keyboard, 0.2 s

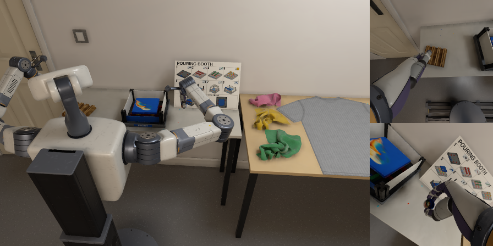R -12 902 1233, 1 100 0, -8 0 100, 25, tips 15 26 124, 24 66 126, 6 66 125, -10 43 56, -22 42 51. L -712 793 1183, 47 84 -27, 24 -42 -87, 29, tips 56 -104 74, 27 -143 97, 5 -154 102, -18 -145 98, -40 -122 85. Base. Camera 1846, 0 65 76, 100 1 0

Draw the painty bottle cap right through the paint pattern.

R> a47 w8 e1 x15 L> x1
